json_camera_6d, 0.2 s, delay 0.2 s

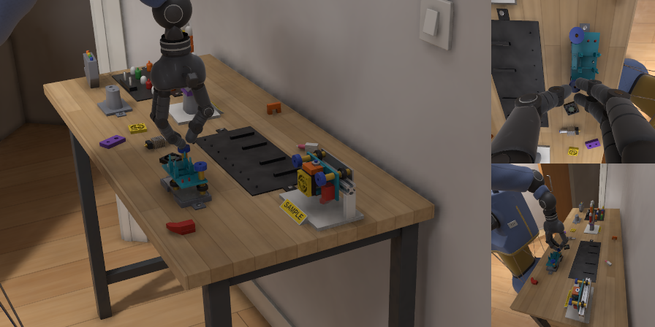R -126 -58 1681, 6 90 43, -92 21 -32, 4, tips 0 -14 177, 15 13 179, -15 12 178. Base. Camera 759, -5 -90 -42
{"arm": {"position": [-0.126, -0.058, 1.681], "rotation": [0.382, 0.377, -0.844, -0.923, 0.211, -0.323], "gripper": 0.004, "thumb": [0.000, -0.014, 0.177], "index": [0.015, 0.013, 0.179], "middle": [-0.015, 0.012, 0.178]}, "base": [0.000, 0.000, 0.000]}

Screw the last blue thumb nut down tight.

{"arm": {"position": [-0.126, -0.051, 1.683], "rotation": [0.218, 0.407, -0.887, -0.974, 0.146, -0.172], "gripper": 0.004, "thumb": [0.000, -0.014, 0.177], "index": [0.015, 0.013, 0.178], "middle": [-0.015, 0.012, 0.178]}, "base": [0.000, 0.000, 0.000]}
